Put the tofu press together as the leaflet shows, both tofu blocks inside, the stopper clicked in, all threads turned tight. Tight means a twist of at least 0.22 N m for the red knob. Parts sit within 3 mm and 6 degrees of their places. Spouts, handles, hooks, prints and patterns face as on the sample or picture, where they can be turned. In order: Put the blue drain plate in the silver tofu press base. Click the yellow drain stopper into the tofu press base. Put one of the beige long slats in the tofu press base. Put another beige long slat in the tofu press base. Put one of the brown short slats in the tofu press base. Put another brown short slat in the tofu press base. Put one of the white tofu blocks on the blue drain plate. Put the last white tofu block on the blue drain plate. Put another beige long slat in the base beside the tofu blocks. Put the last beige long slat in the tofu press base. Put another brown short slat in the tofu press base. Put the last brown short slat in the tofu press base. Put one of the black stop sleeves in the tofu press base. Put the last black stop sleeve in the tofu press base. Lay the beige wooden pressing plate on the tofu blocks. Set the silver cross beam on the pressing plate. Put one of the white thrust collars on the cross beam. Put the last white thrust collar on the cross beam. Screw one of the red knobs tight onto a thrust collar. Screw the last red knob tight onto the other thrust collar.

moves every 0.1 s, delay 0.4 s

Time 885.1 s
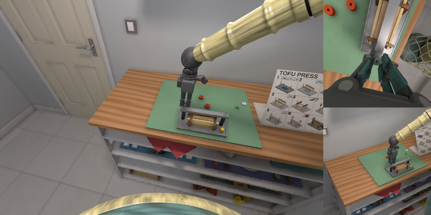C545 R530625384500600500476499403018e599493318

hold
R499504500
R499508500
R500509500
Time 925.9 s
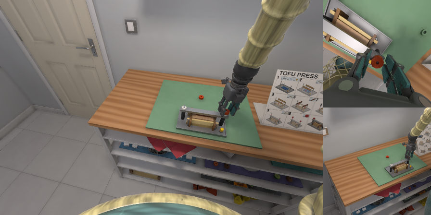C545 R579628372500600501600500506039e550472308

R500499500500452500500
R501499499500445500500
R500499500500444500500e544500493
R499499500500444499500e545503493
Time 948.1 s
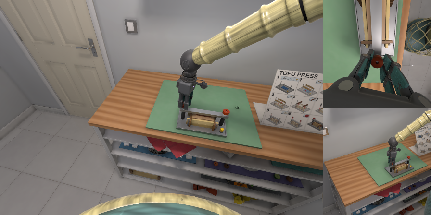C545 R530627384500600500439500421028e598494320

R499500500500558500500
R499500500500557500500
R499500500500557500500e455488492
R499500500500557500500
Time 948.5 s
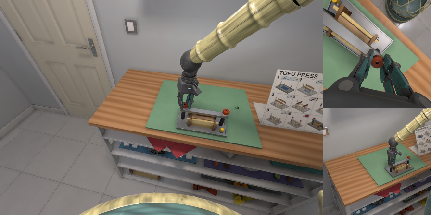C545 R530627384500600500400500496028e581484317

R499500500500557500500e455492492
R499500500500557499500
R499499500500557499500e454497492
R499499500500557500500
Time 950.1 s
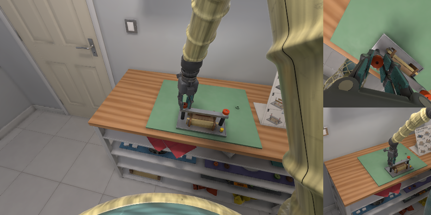C545 R530628384499600500599501512028e525476308

hold
hold
R500500500500496500500e506499501
R500500500500483500500e516498503
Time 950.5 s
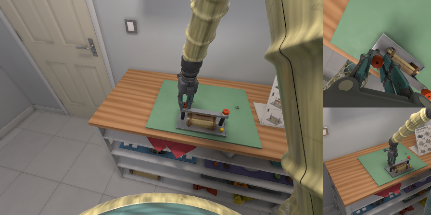C545 R530628384499600500599501511028e525476308

R500500500500468500500
R500500500500454499500e537497507
R500500500500445499500
R500500500500442500500
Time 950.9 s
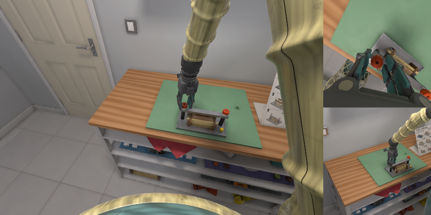C545 R530627384499600500599501514040e526476308

R500500499499442500500e547504508
R500500499499443500500
R500500500500443500500e547508508
R500500500500442500500
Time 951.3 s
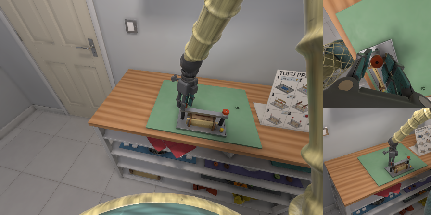C545 R530628384500600500571500570040e541475310

R500500500500442500500e546513509
R500500500500442500500
R500500500500442500500e545519509
R499500500500442499500e545522509
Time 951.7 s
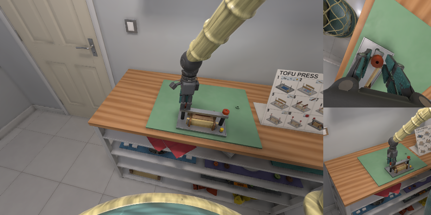C545 R530627384500600500491500600040e561477313

R500500500500443499500
R500500500499442500500
R499500499499442500500e538526509
R499500500500442500500
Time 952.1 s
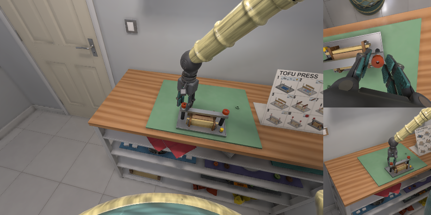C545 R530627384500600500417500556040e580484316

R500500500500443500500e531525506
R500500499500444500500
R500500499500445500500e525525505
R499500500500445499500
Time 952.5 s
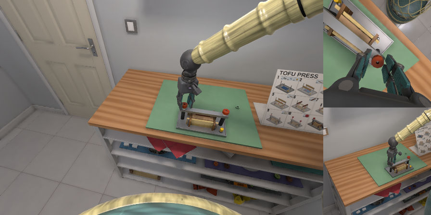C545 R530627384501600500404500472040e598494320

R500501500500445499500e520524505
R499501500499445500500
R500500500499447500500e517521504
R500500500500447500500
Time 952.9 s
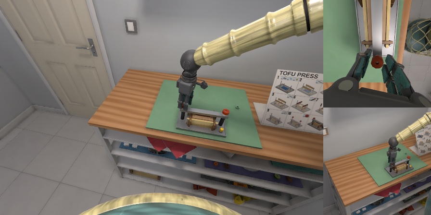C545 R530627384500600501458501409040e610505322

R499500499500447500500e514519503
R499500499500447500500
R500500500500447500500e511518502
R500500500500447500500
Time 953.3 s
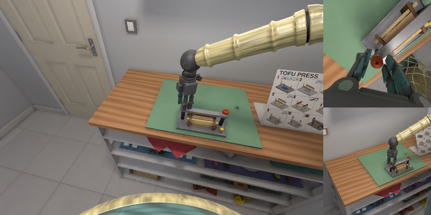C545 R530627384500600500538500407040e618514324

R499500499500447500500e509517503
R499499500500448500500
R500500500500448500500e506516503
R500501500500450499500
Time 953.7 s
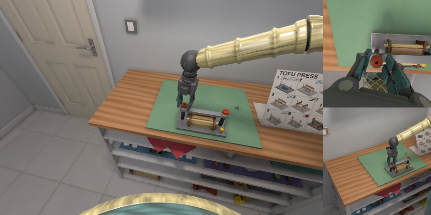C545 R530627384500600501593500463040e623522325

R499500500500457500500e505512502
R499499500500467500500
R500500499500482500500
R500500499500494500500
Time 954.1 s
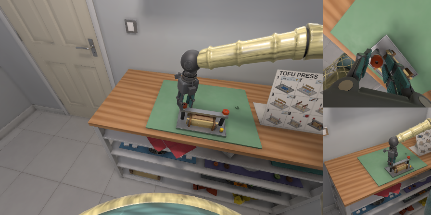C545 R530627384499600500592501540040e627529325

hold
hold
R499500500500500500487
hold
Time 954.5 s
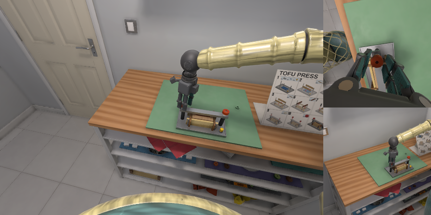C545 R530627384499600500562500579040e628532326

hold
hold
R500500500500507500500
R500500500500520500500e498497500
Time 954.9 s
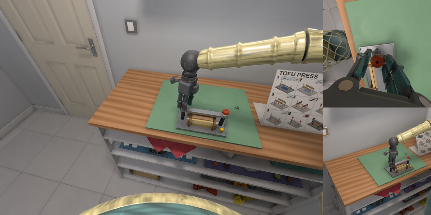C545 R530627384499600500561500579034e628532326

R500500500500534500500
R500500500500545500500e496490498
R500500500500550500500
R500500501500552500500e493486498
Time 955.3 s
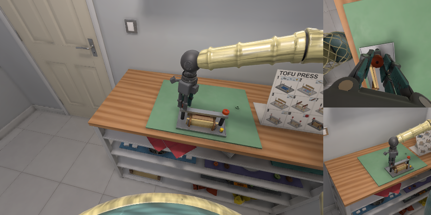C545 R530627384499600500567500574028e628532326

R500500501500552500500
R501500500500552500500e491485498
R501500500500553500500
R501500500500553500500e490484497
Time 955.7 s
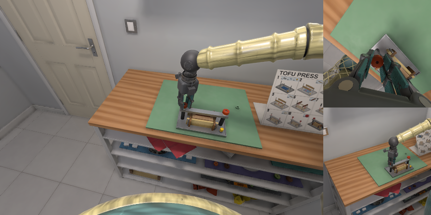C545 R530627384499600500599501516028e626527325

R501499500500552499500
R501499500500552499500e487482498
R501500500501552499500
R501499500501553500500e485480496
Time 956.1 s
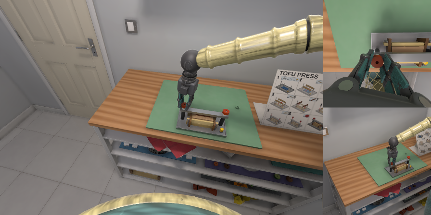C545 R530627384499600500581501441028e623521324

R501499500500554500500
R501499500500555500500e480478496
R501499500500555499500
R501499500500555499500e476477496
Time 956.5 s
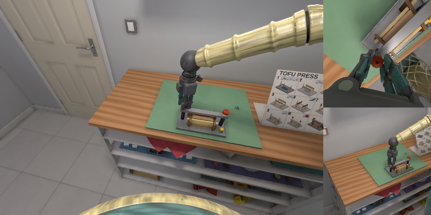C545 R529628384500600501515501401028e617513324

R501499500500556499500
R501499500500557500500e471475494
R501499500500557500500
R501499500500557499500e464475492
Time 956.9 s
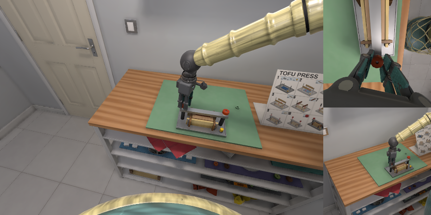C545 R529628384500600500438500422028e609504322

R501499500500558499500
R501499500500558499500e459476492
R500499500500558499500
R500499500500557500500e456480491
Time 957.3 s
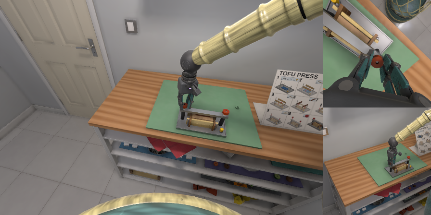C545 R530628384500600500400500496028e597494320

R500499500501557499500e455482490
R500499500500557499500
R500499500500558500500
R500499500500558499500e451489490
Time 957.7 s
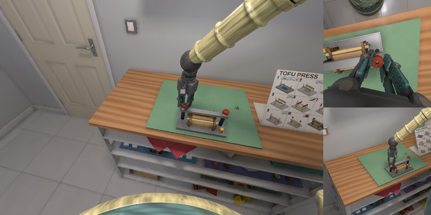C545 R529628384499600499433500574028e580484317

R500499500500557499500
R500499500500557499500
R500499500501557499500e452496491
R500499500501554499500
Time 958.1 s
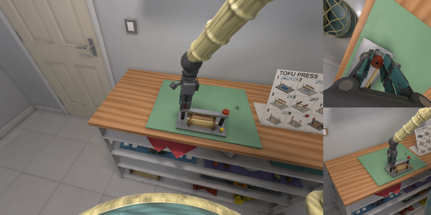C545 R530628384499600499513501599028e561477314

R500499500500543500500
R500499500500529500500
R500499500500514499500
R500499500500504499500
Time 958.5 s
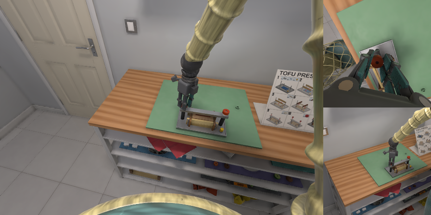C545 R530628384499600500584501555028e542475310

hold
hold
R500499500500500500511
hold
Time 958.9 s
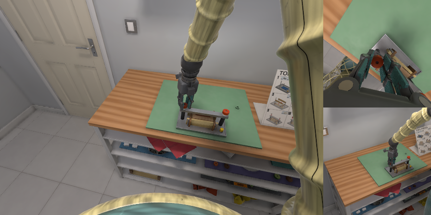C545 R530628384499600500598501521028e530476309

R500499500
hold
R500500500500495500500
R500500500500482500500
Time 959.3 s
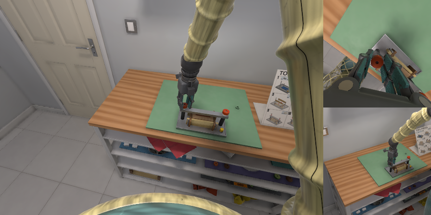C545 R530628384499600500598501521039e530476309

R500500500500468499500e526498504
R500500500500455499500
R500500499500446500500
R500500499500443500500e547502508
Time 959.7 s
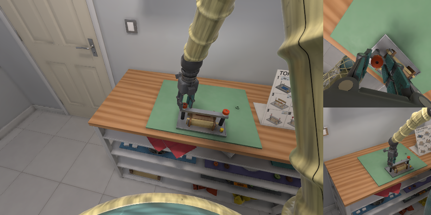C545 R530628384499600500596501527039e531476309

R500500500500443500500
R500500500500443500500
R500500500499443500500e546511509
R500500499499443499500e548514510
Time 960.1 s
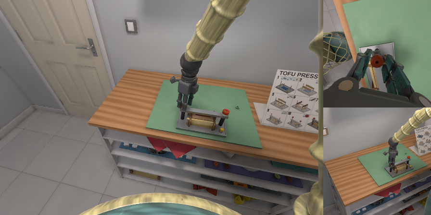C545 R530628384500600500556500583039e544475311

R500500500500444500500
R500500500500444500500e544517509
R500500500500443500500
R500500500499443500500e542523508
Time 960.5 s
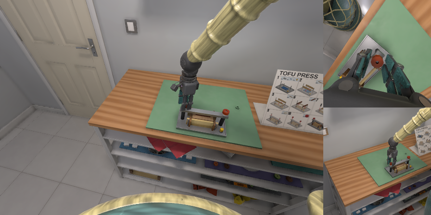C545 R530628384500600499472501596039e564478314

R500500500499443500500
R500501500500443500500e537525508
R499500500500442500500
R499500499500443499500e531525507
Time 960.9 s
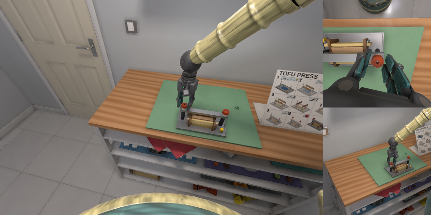C545 R530628384500600500409500542039e584485317

R499500499500444499500
R500500500500444500500e526525505
R500500500500445500500
R500501499499446500500e521524505
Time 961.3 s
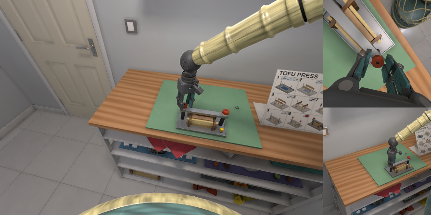C545 R530627384500600500410500457039e600496320

R499500499499445500500
R499500500500446500500e517521504
R499500500500448500500
R500500500500448500500e514520503
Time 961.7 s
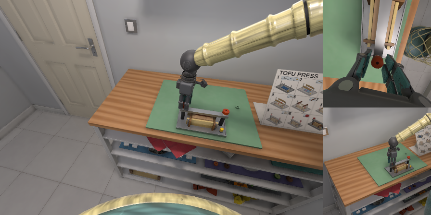C545 R530627384500600501471501404039e611506322

R500500500500448500500
R500501499500448500500e512518503
R499500500500448500500
R499500500500448500500e509517503
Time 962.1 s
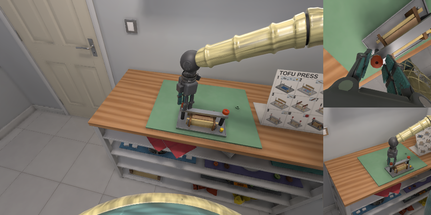C545 R530627384500600500549500413039e618515324

R499500500500448500500
R500500499500447499500e508516502
R500499500500448500500
R500501500499450500500e506514502
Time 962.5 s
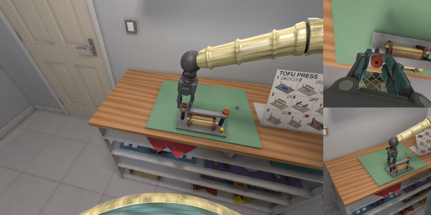C545 R530628384499600500596501473039e623523325

R499500500500458500500
R499500500500468500500
R500499500500482500500e502505501
R500500499
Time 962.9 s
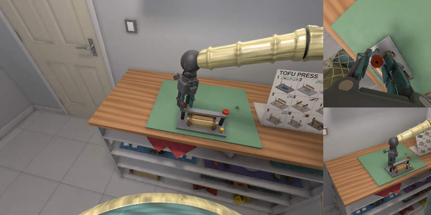C545 R530627384499600500587501549039e627529326

hold
hold
R499500500500500500487
hold
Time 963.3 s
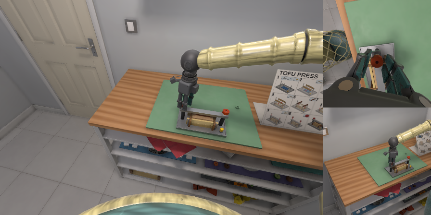C545 R530627384499600500561501579039e629533326

hold
hold
R500499500500503500500
R500499500500515500500
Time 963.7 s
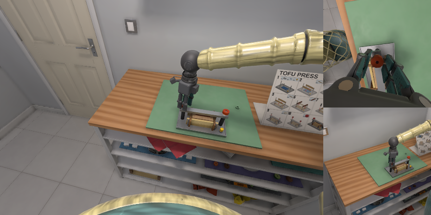C545 R530628384499600500561501579031e629533326

R500499500500528500500e497494499
R500499500500540500500
R500499500500548500500e494489499
R500499500500551500500
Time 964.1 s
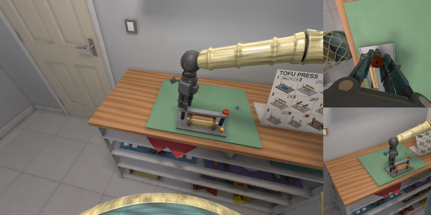C545 R530628384499600500565501576028e629533326

R500499500500552500500e493486498
R500499500500552500500
R500499500500552500500e491485498
R500499500501552499500
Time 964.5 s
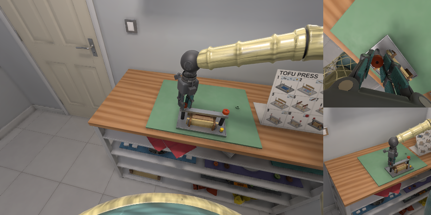C545 R530628384499600500597501524028e627529326

R501499500501552499500e490483497
R501499500500552500500
R501499500500553500500e488482497
R501499500500553500500
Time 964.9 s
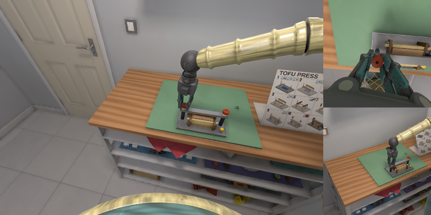C545 R530628384499600500586501448028e623523325

R501499500500554500500e484479496
R501499500500555499500e482479496
R501499500500555499500
R501499500500554499500e478476496
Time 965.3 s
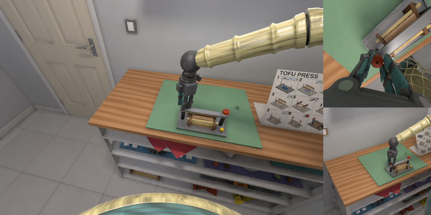C545 R529628384500600500523501403028e619515324

R501499500500555499500
R501499500500557500500e473475494
R501499500500557500500e471475493
R501499500500557499500e468475493
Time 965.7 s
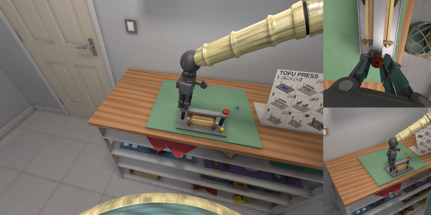C545 R529628384500600500445500416028e611506322

R501499499500557499500
R500499499500557499500e462475492
R500499499500557499500
R500499500500557500500
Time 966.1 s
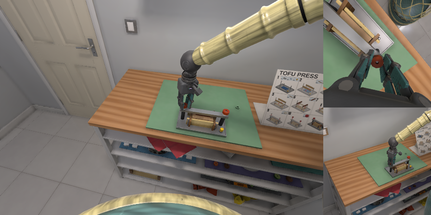C545 R530628384500600500401499486028e600496320

R500499500500557499500e456480491
R500499500500557499500
R500499500500557500500
R500498500500557500500e454487491
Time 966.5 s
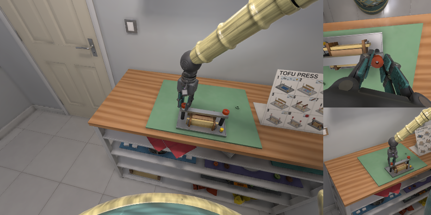C545 R529628384499600500425500566028e584486318

R500498500500557499500
R500498500500556499500e453492491
R500498500500557499500
R500498500500555500500e454497491
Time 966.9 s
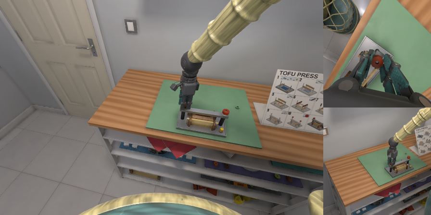C545 R530628384499600499501501600028e566479314

R500498500500546499500
R499498500500534499500e460501492
R499498500500518499500
Re486500497
